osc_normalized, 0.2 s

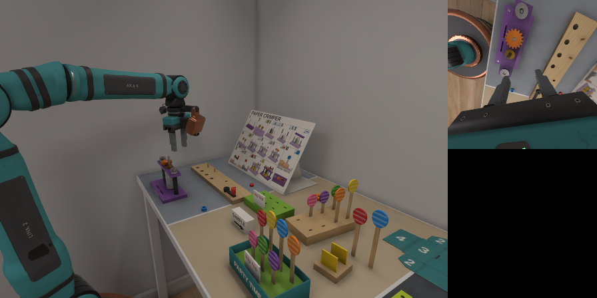R 543 41 994, 0 1 -100, 97 23 0, 53. Base. Camera -48 -721 1281, 71 63 -31, 66 -75 -4

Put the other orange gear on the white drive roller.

[0.078, -0.275, 0.004, -0.007, 0.000, 0.079, 0.04, 0.000, 0.000, 0.000]
